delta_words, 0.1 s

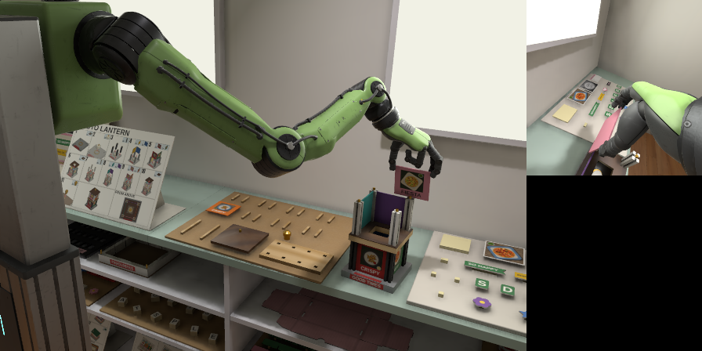R 370 392 1107, 15 96 22, 88 -4 -47, 79, tips 15 -1 125, 24 90 126, 6 97 125, -10 42 59. Base. Camera 685, 0 35 94, 100 -1 0

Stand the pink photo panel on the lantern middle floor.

R left 20 up 4 near 21 tipnear 5 tipleft 4 close 15t500506501i500500500m500494500r500500500 B500500500
